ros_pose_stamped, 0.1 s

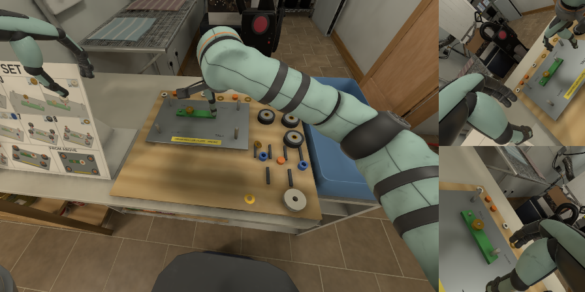R 554 89 132, 4 2 -100, 94 33 5, 65, tips 12 1 105, 18 78 105, 3 78 105. L 419 297 281, 0 0 -100, -98 18 0, 42, tips 12 -12 104, 17 -66 105, 3 -67 105. Base. Head 7 42. Camera 195 12 445, 56 9 -82, 12 -99 -3
right_pose: {position: {x: 0.5540, y: 0.0894, z: 0.1319}, orientation: {x: 0.577, y: 0.816, z: 0.019, w: 0.013}}
right_gripper: {position: 0.0650}
right_thumb: {thumb_x: 0.0124, thumb_y: 0.0006, thumb_z: 0.1048}
right_index: {index_x: 0.0175, index_y: 0.0781, index_z: 0.1052}
right_middle: {middle_x: 0.0030, middle_y: 0.0783, middle_z: 0.1050}
left_pose: {position: {x: 0.4189, y: 0.2970, z: 0.2806}, orientation: {x: 0.642, y: -0.767, z: 0.001, w: 0.000}}
left_gripper: {position: 0.0422}
left_thumb: {thumb_x: 0.0122, thumb_y: -0.0118, thumb_z: 0.1043}
left_index: {index_x: 0.0174, index_y: -0.0663, index_z: 0.1053}
left_middle: {middle_x: 0.0031, middle_y: -0.0668, middle_z: 0.1054}
base: {forward: 0.0000, left: 0.0000, turn_left: 0.000}
head: {pan: 0.127, tilt: 0.730}

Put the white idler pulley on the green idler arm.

right_pose: {position: {x: 0.5261, y: 0.0455, z: 0.1223}, orientation: {x: 0.477, y: 0.879, z: 0.014, w: 0.010}}
right_gripper: {position: 0.0654}
right_thumb: {thumb_x: 0.0124, thumb_y: 0.0003, thumb_z: 0.1048}
right_index: {index_x: 0.0175, index_y: 0.0783, index_z: 0.1052}
right_middle: {middle_x: 0.0031, middle_y: 0.0786, middle_z: 0.1050}
left_pose: {position: {x: 0.4182, y: 0.2978, z: 0.2807}, orientation: {x: 0.642, y: -0.767, z: 0.000, w: 0.000}}
left_gripper: {position: 0.0424}
left_thumb: {thumb_x: 0.0123, thumb_y: -0.0116, thumb_z: 0.1043}
left_index: {index_x: 0.0173, index_y: -0.0656, index_z: 0.1052}
base: {forward: -0.0001, left: 0.0000, turn_left: 0.000}
